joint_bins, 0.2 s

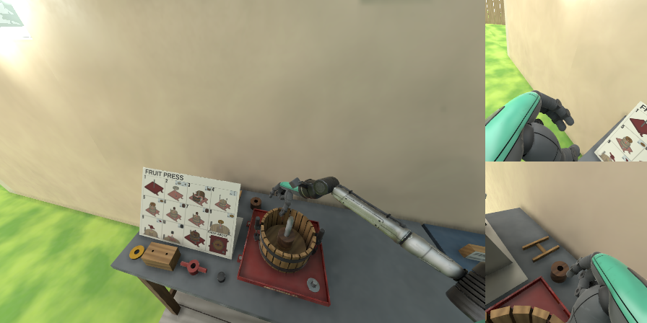R joints 30 46 -40 92 67 -47 19, 519 -170 155, -10 42 -90, 98 21 -1, 56, tips 16 -3 124, 15 93 125, 6 44 74, -10 40 66, -21 39 60. L joints 93 143 -102 125 106 -27 36, 286 523 350, 58 -49 -65, -64 -77 1, 28, tips 15 -25 124, 24 -68 126, 6 -68 125, -10 -40 66, -22 -39 59. Torso joints 400. Base. Camera 93 -6 676, 81 -5 -58, -6 -100 0

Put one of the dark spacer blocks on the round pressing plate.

147 100 117 86 116 137 132 115 128 128 128 128 128 128 128 128 128 128 128 128 128 128 128 126 125 129 127 126 129 131 75 128 128 128 128 128 128 128 128 128 128 128 128 128 128 128 127 128 128 128
